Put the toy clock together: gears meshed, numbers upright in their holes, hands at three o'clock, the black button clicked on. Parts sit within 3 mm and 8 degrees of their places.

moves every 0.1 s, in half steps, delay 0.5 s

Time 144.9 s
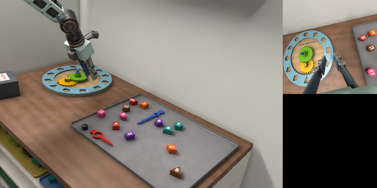C528 R456633539522590539579507440031e384519467

R557512405492516506500e534504493
R555514406492516506500
R556514407490518507500
R554514408490518507500
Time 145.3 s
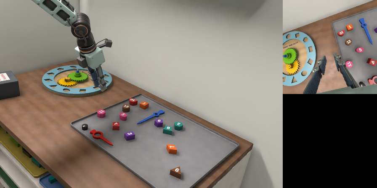C528 R470635516520594529570508429031e393517462

R554518408492516506500
R554518408491516504500
R552520414491516504500e539526499
R547522421491514504500e538530500
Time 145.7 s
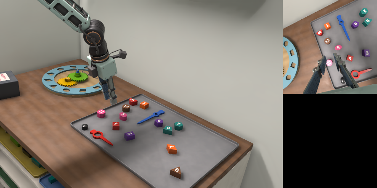C528 R481637497518596522561506421031e399517461

R535522439494510501500e532524498
R525520459496508500500
R511512481
R504504494
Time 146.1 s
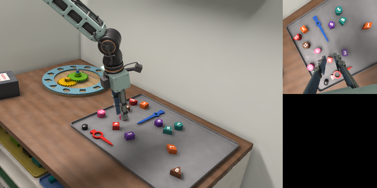C528 R493641477516598513550503414031e409521459

hold
hold
R498508501
R498518501
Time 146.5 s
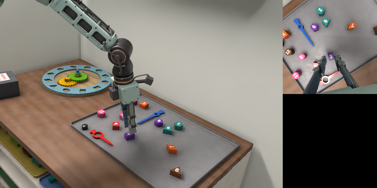C528 R501646465515598508544501410031e417526459

R498524501
R501524502
R502516499
R500508500
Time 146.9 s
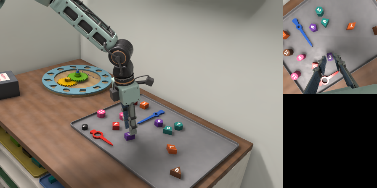C528 R501646465516598508544500410031e417527459

hold
hold
R500500500500500500469
hold
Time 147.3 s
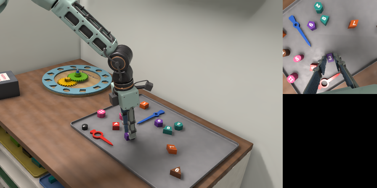C528 R501651465516598508544500410031e419529459

hold
hold
hold
hold
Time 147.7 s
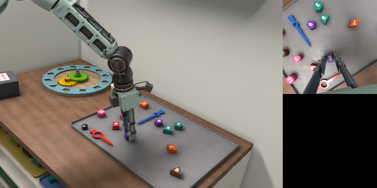C528 R500651465516598508544500410031e419529459

hold
hold
R498480505
R493462514500498500500
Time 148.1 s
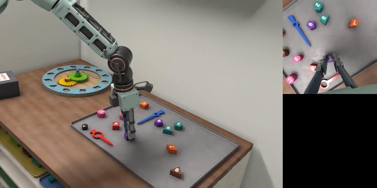C528 R500651465516598508544500410021e419529459

R481458540500494500500
R472464566500492500500
R463470586498490501500
R458476595498486501500e455504530
R458484597500486500500e456510529
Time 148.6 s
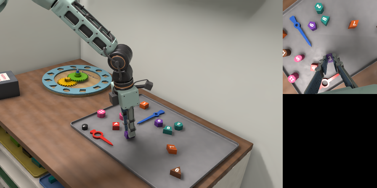C528 R500649466516598508544500410021e418528459

R458490599502488499500e464510526
R457492600502488499500e467514524
R456494598500486500500e472518524
R456498598501486502500e474522524
